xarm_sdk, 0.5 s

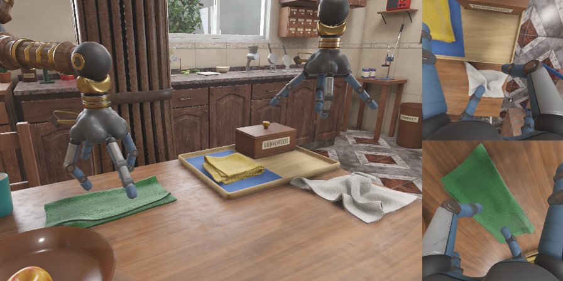R 460 -211 79, 0 0 -100, -20 98 0, 68, tips 0 -44 179, 146 0 157, 0 44 179, -146 0 157. L 561 422 206, 0 0 -100, -77 64 0, 61, tips 0 41 179, 146 0 158, 0 -40 179, -146 0 157. Base. Camera 1167 -306 389, -83 46 -30, 49 87 0
right.set_servo_cartesian([459.6, -211.1, 78.7, -179.9, -0.2, -168.5])
right.set_gripper_position(296)
right.move_thumb(0.0, -43.8, 178.9)
right.move_index(146.4, 0.2, 157.1)
right.move_middle(0.1, 43.8, 178.8)
right.move_ring(-145.9, 0.0, 157.4)
left.set_servo_cartesian([560.9, 421.6, 205.8, -179.8, -0.2, -129.5])
left.set_gripper_position(267)
left.move_thumb(0.0, 40.6, 178.8)
left.move_index(145.6, 0.1, 157.7)
left.move_middle(0.0, -40.4, 178.7)
left.move_ring(-146.2, 0.2, 157.4)
base.move(0.0, 0.0, 0.0)

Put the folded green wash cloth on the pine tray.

right.set_servo_cartesian([460.3, -208.3, 73.8, -179.6, -0.1, -179.3])
right.move_thumb(0.0, -43.9, 178.8)
right.move_index(146.8, 0.2, 157.3)
right.move_middle(0.1, 43.9, 178.7)
right.move_ring(-146.0, 0.0, 157.3)
left.set_servo_cartesian([574.7, 479.5, 211.9, -179.9, -0.1, -134.4])
left.set_gripper_position(268)
left.move_thumb(0.0, 40.2, 178.8)
left.move_index(145.9, 0.1, 157.4)
left.move_middle(0.0, -40.5, 178.7)
left.move_ring(-146.2, 0.3, 157.6)
